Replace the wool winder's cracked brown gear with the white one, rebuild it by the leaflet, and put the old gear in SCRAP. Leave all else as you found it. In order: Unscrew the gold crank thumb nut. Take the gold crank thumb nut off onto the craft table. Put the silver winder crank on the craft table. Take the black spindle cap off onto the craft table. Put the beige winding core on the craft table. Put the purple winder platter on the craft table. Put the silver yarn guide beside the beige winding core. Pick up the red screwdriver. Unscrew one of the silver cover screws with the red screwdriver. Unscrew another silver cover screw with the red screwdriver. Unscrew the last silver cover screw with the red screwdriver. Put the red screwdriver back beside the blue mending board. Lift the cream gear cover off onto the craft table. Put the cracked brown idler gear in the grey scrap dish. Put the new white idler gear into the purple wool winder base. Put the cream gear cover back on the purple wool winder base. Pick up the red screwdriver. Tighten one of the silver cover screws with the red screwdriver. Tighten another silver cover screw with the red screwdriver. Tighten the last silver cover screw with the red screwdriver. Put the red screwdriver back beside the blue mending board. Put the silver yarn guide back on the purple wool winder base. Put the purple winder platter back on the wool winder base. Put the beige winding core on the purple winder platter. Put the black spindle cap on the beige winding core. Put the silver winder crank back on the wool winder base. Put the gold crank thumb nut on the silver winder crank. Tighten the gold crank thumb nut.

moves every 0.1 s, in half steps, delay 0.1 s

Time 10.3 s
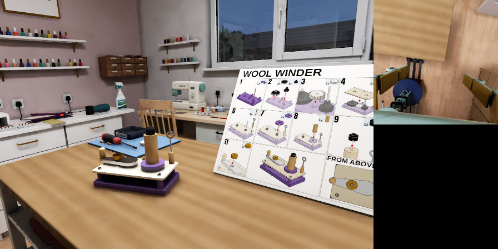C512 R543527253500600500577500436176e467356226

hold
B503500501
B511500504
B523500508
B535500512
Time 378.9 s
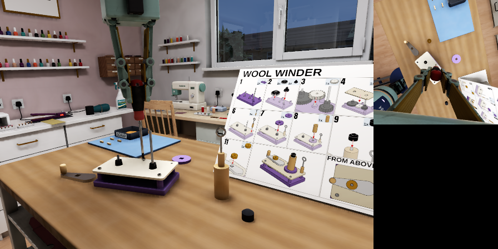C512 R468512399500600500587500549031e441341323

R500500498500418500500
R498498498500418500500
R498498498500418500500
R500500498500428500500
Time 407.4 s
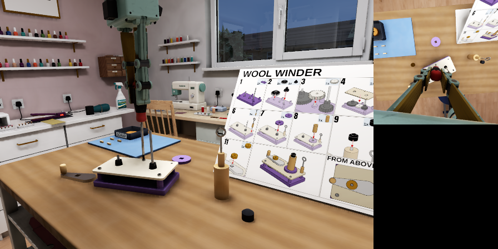C512 R469513400500600500555500416031e442341324

R502504498500586500500
R502504498500586500500
R500504498500584500500
R500504498500558500500
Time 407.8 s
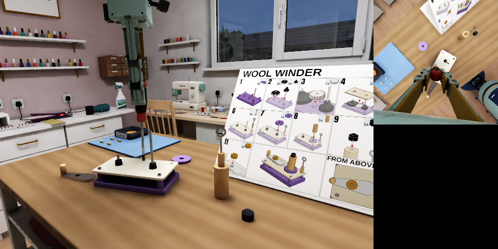C512 R470513399500600500496500400031e442341324

R500504500500526500500
hold
hold
R500504498500528500500
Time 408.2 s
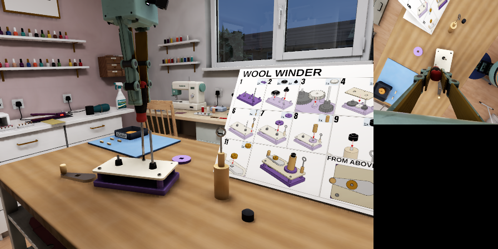C512 R470513399500600500470500405031e442341324

R500504498500556500500
R500504498500568500500
R500504498500564500500
R500504498500542500500
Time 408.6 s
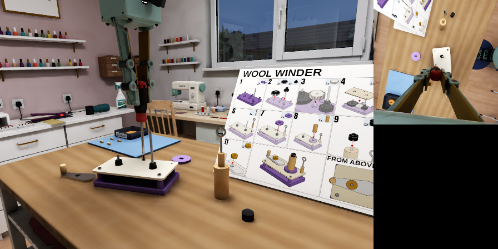C512 R469513399500600500443500418031e442341324

hold
hold
hold
R500504500498530500500
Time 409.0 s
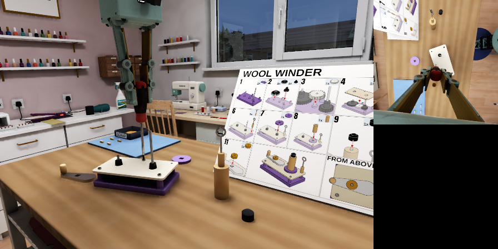C512 R469513399500600500429500429031e442341323

R498504498498556500500
R498504498500568500500
R498504498500566500500
R500504498500544500500
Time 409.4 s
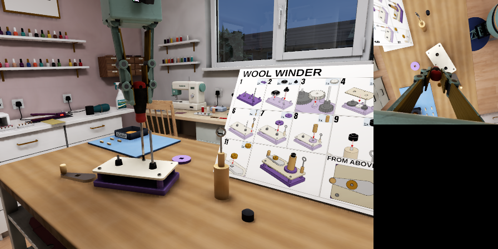C512 R469513398500600500411500454031e442341324

R500504500
hold
hold
R500500500
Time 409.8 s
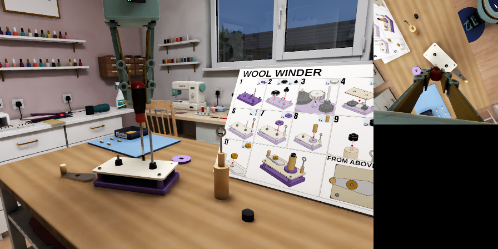C512 R469513398500600500405500470031e442341323

R500498500500500500500
R500496500500470500500
R502496502500436500500
R502498502500418500500
